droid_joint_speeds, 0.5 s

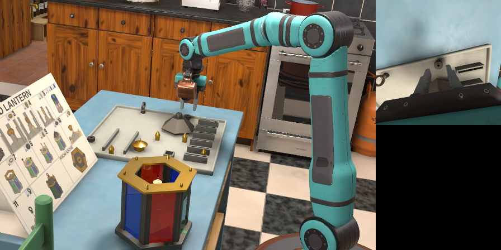R joints 59 9 103 0 67 -128, 400 -574 62, 0 1 -100, -93 36 0, 37. Camera 789 1118 731, -21 -89 -39, -98 19 8

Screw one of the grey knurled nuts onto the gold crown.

[0.00, 0.01, 0.02, 0.00, -0.03, 0.00, 0.66]
